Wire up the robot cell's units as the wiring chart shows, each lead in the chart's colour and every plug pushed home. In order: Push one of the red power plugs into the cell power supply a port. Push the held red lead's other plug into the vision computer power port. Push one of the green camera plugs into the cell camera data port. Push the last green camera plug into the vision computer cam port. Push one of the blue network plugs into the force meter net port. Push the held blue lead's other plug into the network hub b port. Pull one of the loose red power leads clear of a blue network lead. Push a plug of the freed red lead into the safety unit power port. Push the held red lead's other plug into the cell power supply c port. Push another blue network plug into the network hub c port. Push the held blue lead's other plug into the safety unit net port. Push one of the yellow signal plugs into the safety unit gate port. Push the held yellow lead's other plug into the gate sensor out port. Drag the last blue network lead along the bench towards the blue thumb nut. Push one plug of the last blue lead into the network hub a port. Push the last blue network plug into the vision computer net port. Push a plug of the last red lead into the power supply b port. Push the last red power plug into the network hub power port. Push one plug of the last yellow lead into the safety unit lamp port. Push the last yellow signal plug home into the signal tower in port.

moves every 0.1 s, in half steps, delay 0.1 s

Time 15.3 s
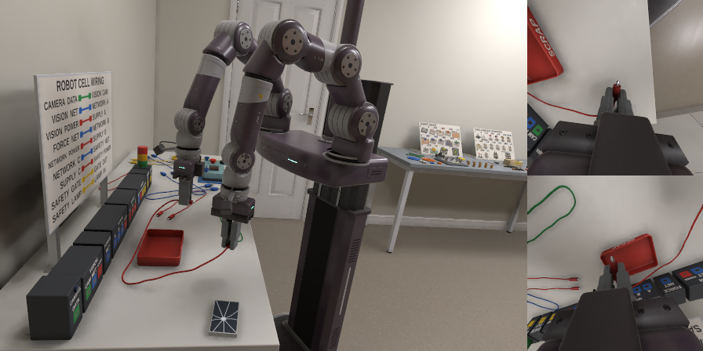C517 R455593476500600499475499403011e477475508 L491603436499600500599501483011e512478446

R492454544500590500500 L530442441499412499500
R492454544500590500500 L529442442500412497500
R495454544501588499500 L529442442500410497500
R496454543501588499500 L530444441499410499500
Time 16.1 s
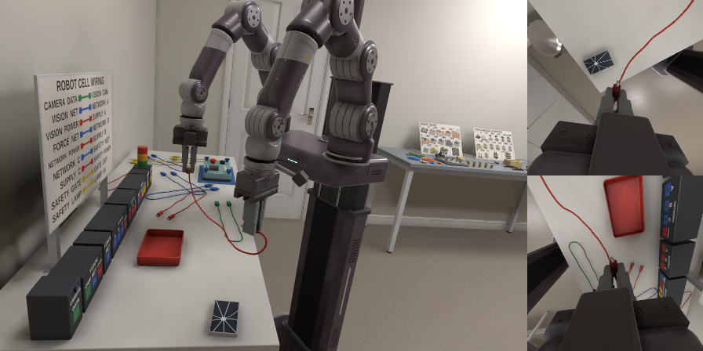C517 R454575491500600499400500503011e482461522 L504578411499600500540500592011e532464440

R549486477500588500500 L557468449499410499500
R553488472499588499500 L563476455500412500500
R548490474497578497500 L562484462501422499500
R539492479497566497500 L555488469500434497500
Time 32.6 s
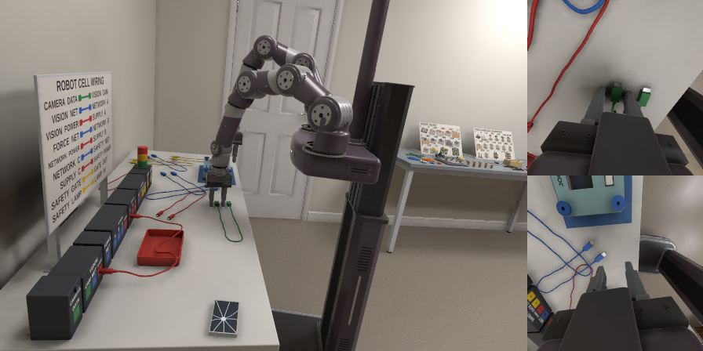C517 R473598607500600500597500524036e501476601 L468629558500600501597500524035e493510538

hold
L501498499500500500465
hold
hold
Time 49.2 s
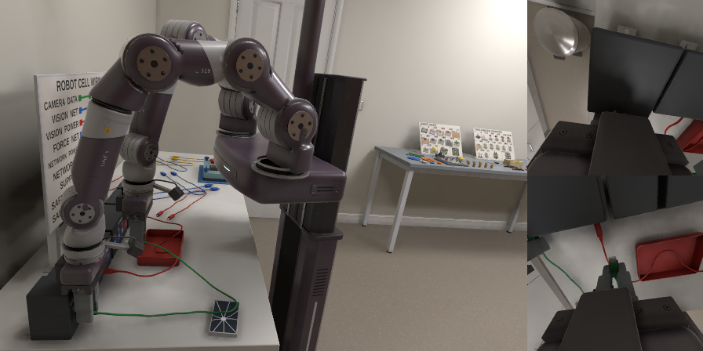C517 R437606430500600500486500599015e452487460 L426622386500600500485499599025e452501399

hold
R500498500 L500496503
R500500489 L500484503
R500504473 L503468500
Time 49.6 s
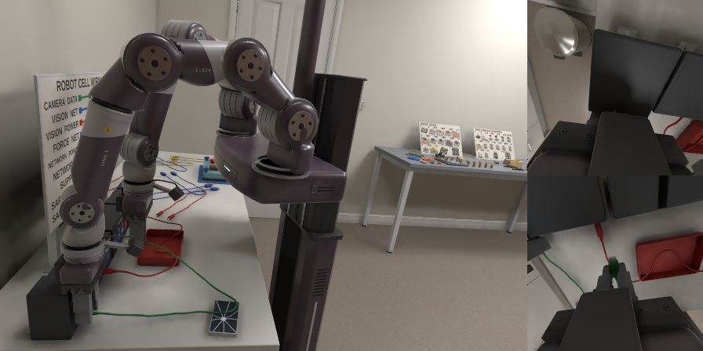C517 R437607429500600500486500599015e452488460 L426621386499600500485500599025e452500399

R498508446 L514450491
R495512425 L526438480500500500504
R494516418 L549438461
R491520421 L571446443500502497503
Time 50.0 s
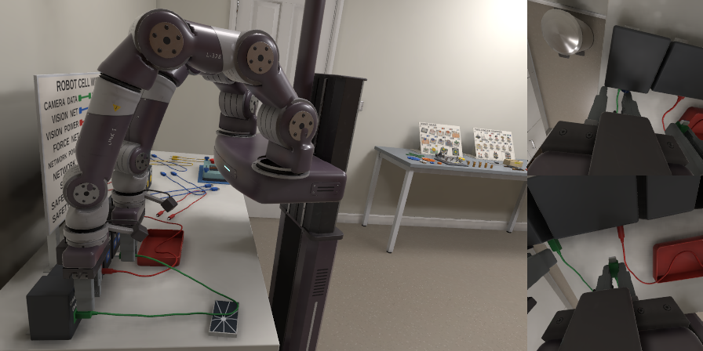C517 R436610414500600501486499599015e453497453 L432609381499600500485500599029e459489397

R487526440 L583454433
R486532462 L589456430499500499503
R484536482 L588458431
R484534496 L581462436
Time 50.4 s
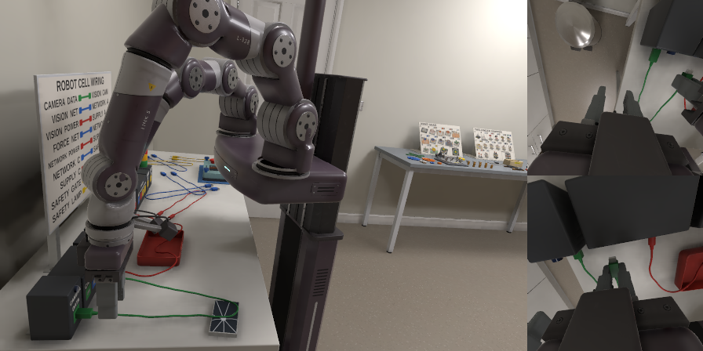C517 R433617405500600501486499599015e452509449 L450599366499600500486500599035e473480388

R487526502 L563470449
R493516502 L543480468
R496506502 L522488485
hold
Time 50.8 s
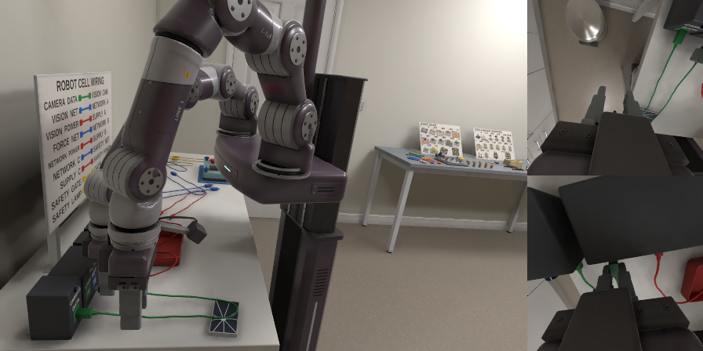C517 R431621404500600500486500599015e451514449 L460595358499600500486500599035e480476385

hold
hold
hold
R500502503 L500498503500502500500
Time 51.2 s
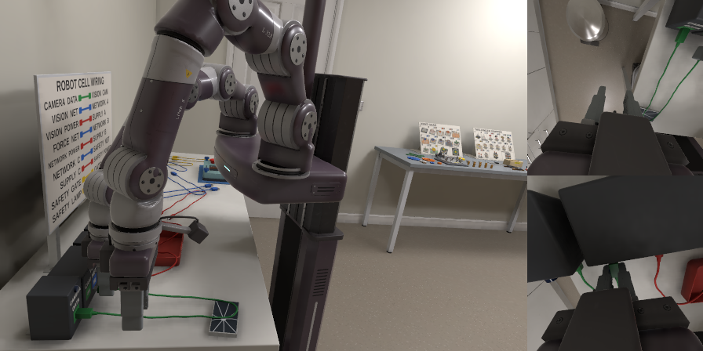C517 R431621404500600500486500599015e451514449 L460595358500600500486500599035e480476385

R496506502
R493508502501500499500 L501498501500500500500
R490508502
R489504500
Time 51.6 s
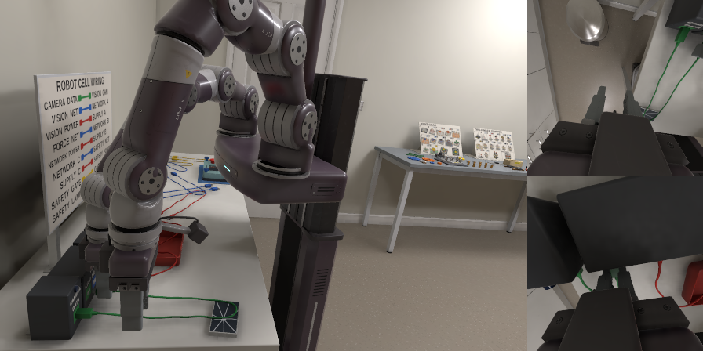C517 R429623404501600501486499599015e450517449 L460595358500600500486500599035e480476385

R487500502
R489498500 L502498504
R489498500
hold
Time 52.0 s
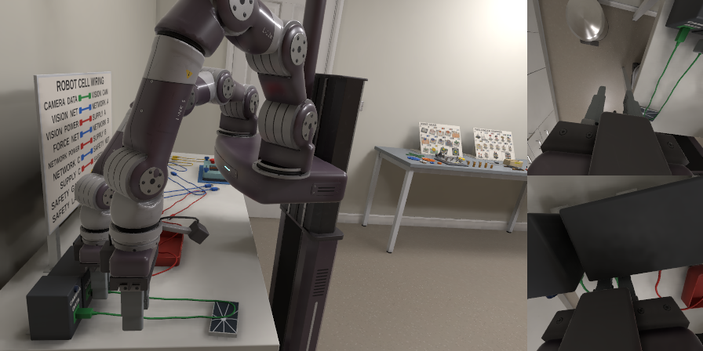C517 R428623404501600501486499599015e448518449 L461595358500600500486500599035e480476385

hold
hold
R490498502
R486498501
R482498499
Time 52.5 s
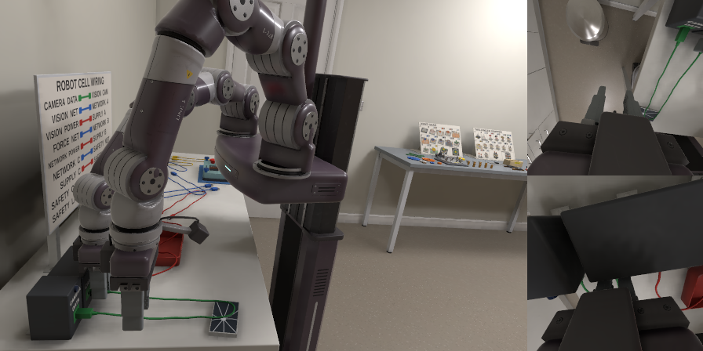C517 R427623404502600501486499599015e448519450 L460595358500600500486500599035e480476385

R479498500
R482498499
R482498499
R486498501
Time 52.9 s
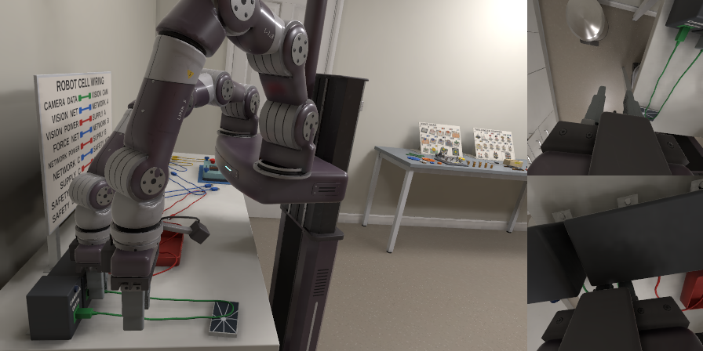C517 R426623404503600501486499599015e447520450 L461595358500600500486500599035e480476385

R492498500
R499498501
R503498503
R504498504
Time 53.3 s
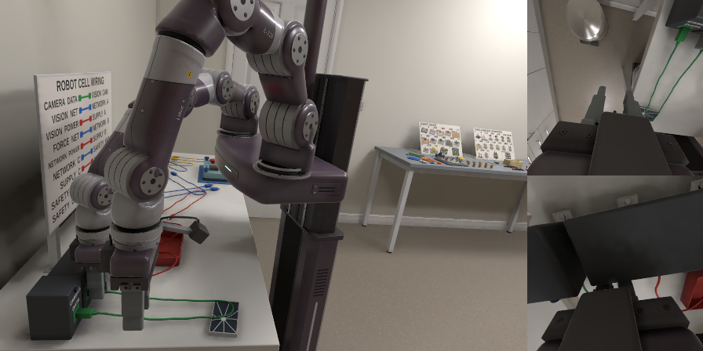C517 R426623404501600501486499599015e448518450 L460595358500600500486500599035e480476385

hold
hold
R500498503
R500498503500500500510
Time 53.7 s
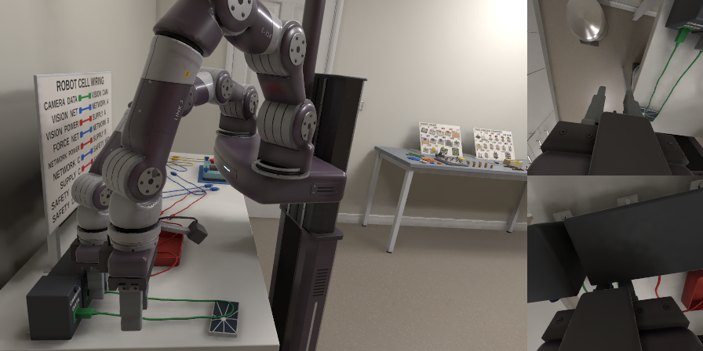C517 R426623404501600501486499599015e448518450 L460595358500600500486500599035e480476385

hold
R499498501
hold
R500496503
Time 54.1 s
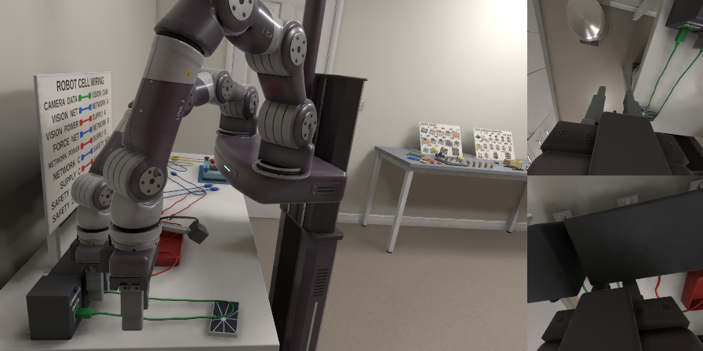C517 R426623404501600501486499599025e448519450 L460595358500600500486500599035e480476385

R503484503
R503468503 L502496504500502500500
R502444504 L498496517500508500500
R500426508500504500500 L493494534500518500500
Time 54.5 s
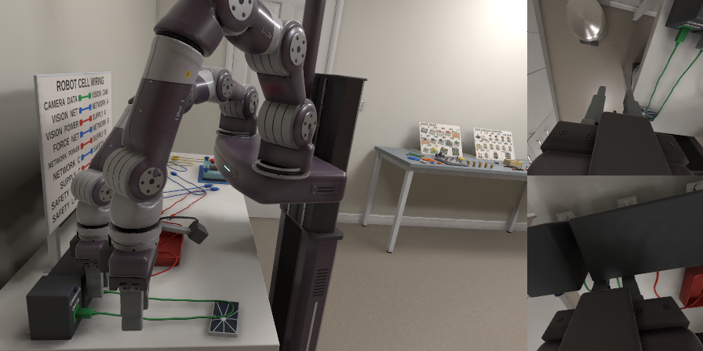C517 R426618404501600501486500599025e448512450 L460595358500600500488500599035e480476385

R497426530500514500500 L484490562500534500500
R495436555501526499503 L478484583499548501500
R492452585501540499500 L476482600500558500500
R488464608500552500500 L475482607500562500500
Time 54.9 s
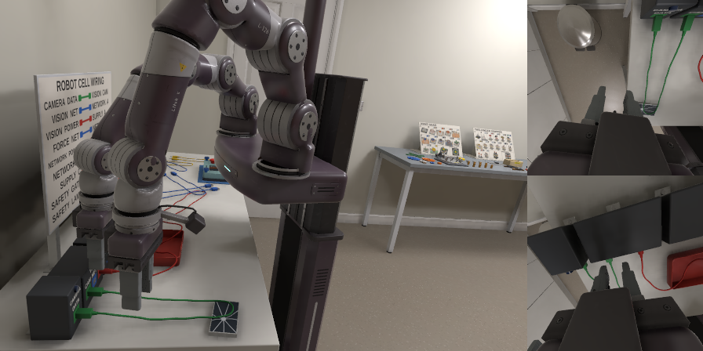C517 R425604412501600500500500600028e447495457 L456593373500600499516501599035e476472396

R488472619500558500500 L474484609501564501500
R488474622501558499500 L475484610503564500500
R487474621501558499500 L474484609503562500500
R487474621503560500503 L474484609503562500500
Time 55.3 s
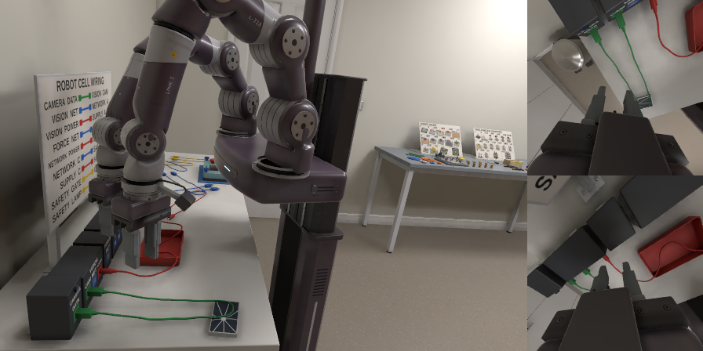C517 R422598437501600499541501591028e444481470 L450590396500600499560501580035e472467411

R487476624503560500500 L474484609503564500500
R488476625501560499500 L474482609501564501500
R488474622501560499500 L474482609501564501500
R488474622503558500500 L474484609503564500500
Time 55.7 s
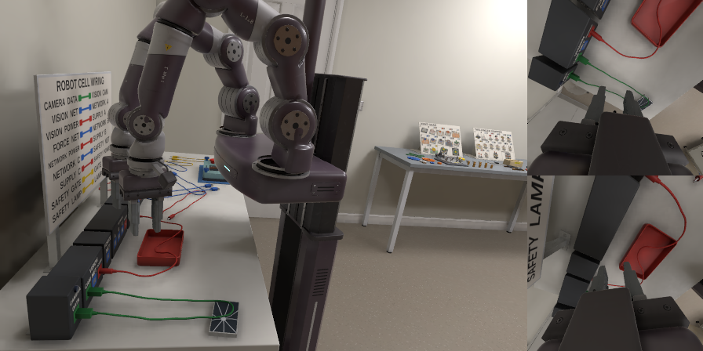C517 R419593462501600498577500564031e441471486 L444586419500600498590501544035e471465426

R487476624503558500500 L472484610503564500500
R487474624503560500504 L472484607503562500500
R488474622503560500500 L475484602503560500500
R488474622503560500500 L477486593503554500500
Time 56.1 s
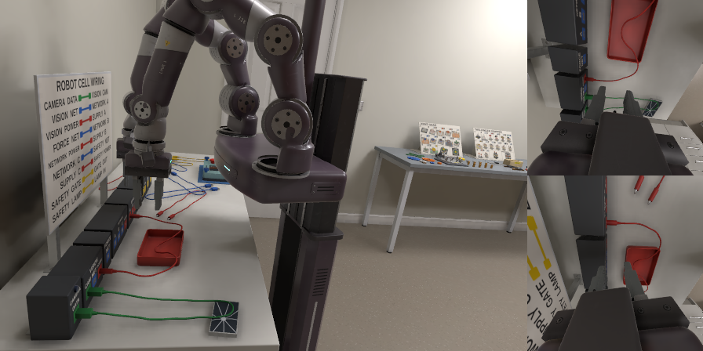C517 R415587488501600498597500525035e440465503 L438583442500600498600500498035e470465440

R490476618504558501500 L482490570503540500500
R491478608504552501500 L489494544503526500500
R494482581503540500500 L495496520504514501500
R497488554504526498500 L500496506
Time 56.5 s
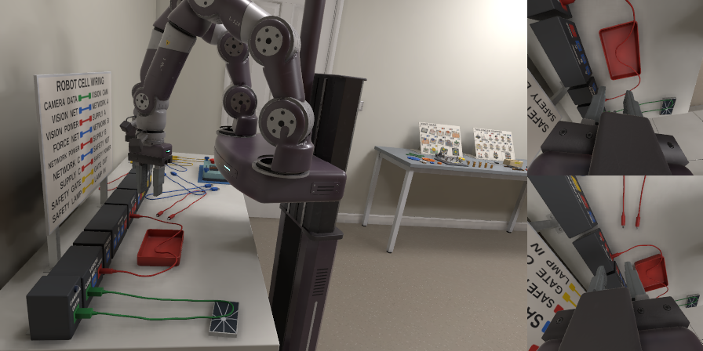C517 R413582512500600498599500485035e442461517 L434582455500600499596499472035e470465445

R500494527504514498500
hold
R501498501501500501500
hold
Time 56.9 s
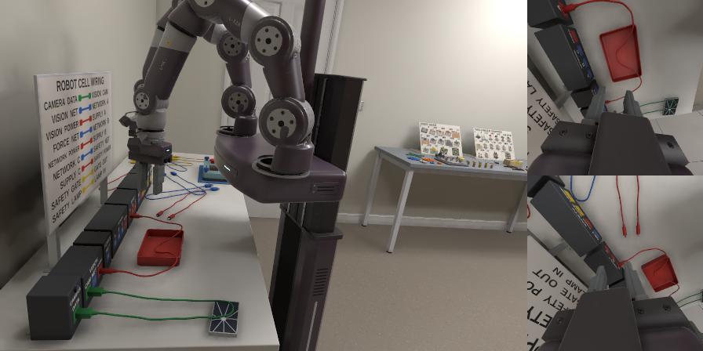C517 R412582517500600499597499476035e442461518 L434581456500600500596500471035e470465445

hold
hold
hold
R503498497
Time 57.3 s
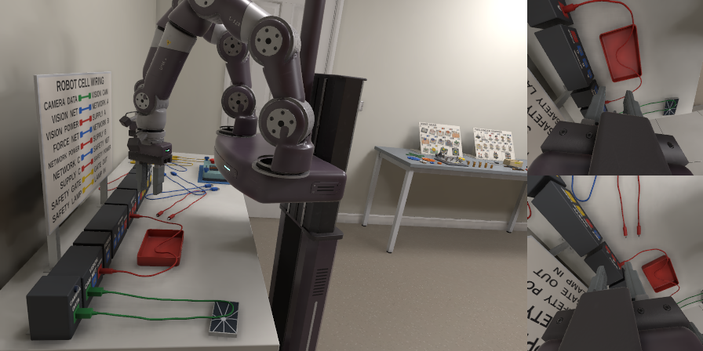C517 R412582517500600500597500477035e442461518 L434581456500600500596500471035e470465445

R504498496 L503500497
hold
hold
hold
B499498497
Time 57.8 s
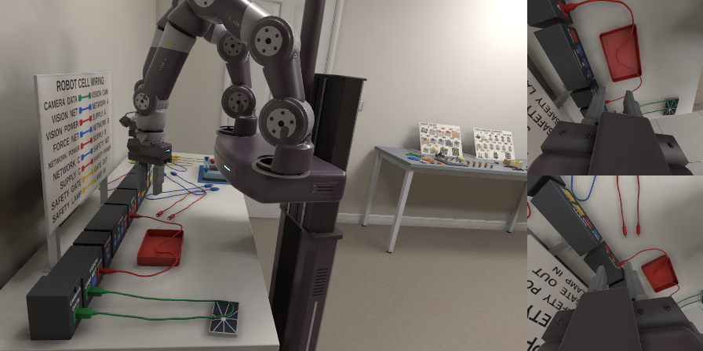C517 R412582517500600500597500477035e442461518 L434581455500600500596500471035e470465445

B495493488
B489485475
B482478462
B476471451
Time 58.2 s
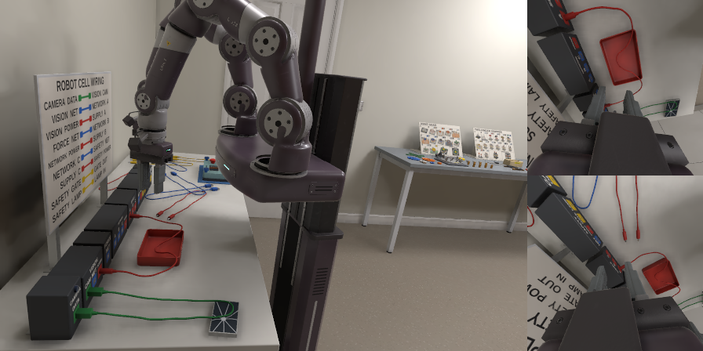C517 R416581526500600500596500472035e447461530 L434582464500600501594500466035e470465455

B472466441
R503498503 B469461434
B465458428
B464457425
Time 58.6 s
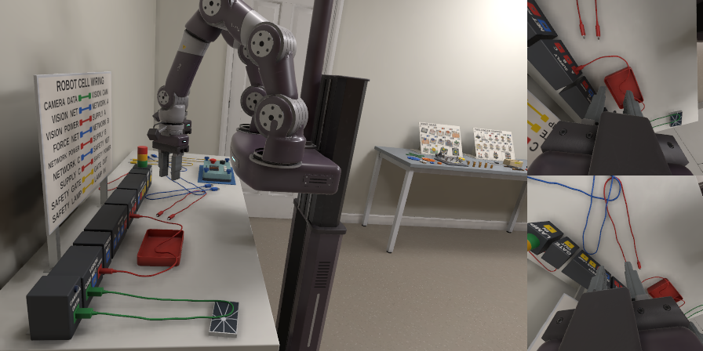C517 R437582568500600500588500452035e466461562 L442582503500600500585500447035e474465483

B464457424
B464458426
B467461431
B470465438
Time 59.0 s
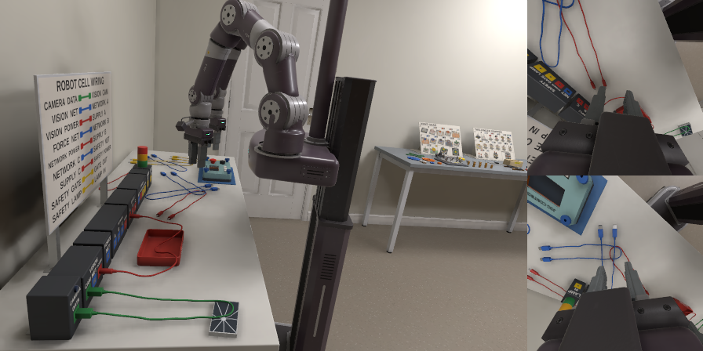C517 R464582601500600499577500436035e494461592 L456581537500600500573500431035e484465514

B475469447
B481475458
B486483470
B492490484
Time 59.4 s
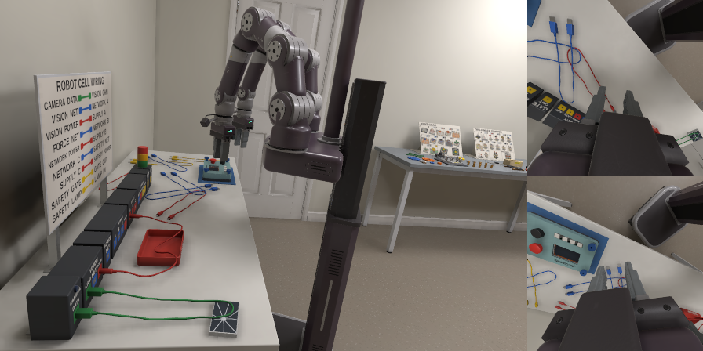C517 R488581622499600499566500425035e514461606 L471581559500600500562500421035e494465531

hold
hold
hold
hold
